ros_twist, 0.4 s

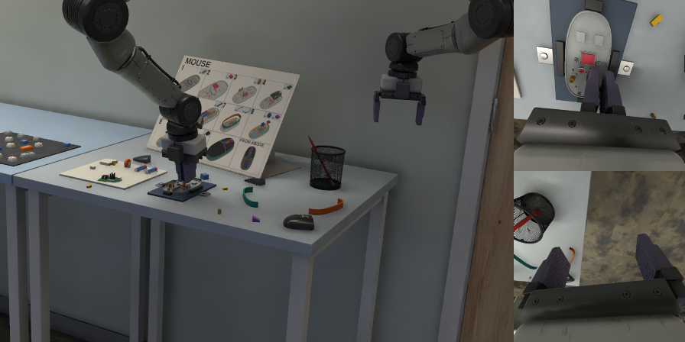R 54 -265 197, 0 0 -100, -43 -90 0, 94. L 146 243 47, 15 -17 -97, -74 -67 0, 6. Base. Camera -1479 734 542, 89 -37 -27, -36 -93 6

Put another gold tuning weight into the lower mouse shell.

right_twist: {linear: {x: 0.000, y: 0.000, z: 0.000}, angular: {x: 0.00, y: 0.00, z: 0.00}}
right_gripper: {position: 0.094}
left_twist: {linear: {x: 0.001, y: 0.000, z: -0.029}, angular: {x: 0.00, y: 0.00, z: 0.02}}
left_gripper: {position: 0.000}
cmd_vel: {linear: {x: 0.000, y: 0.000}, angular: {z: 0.000}}
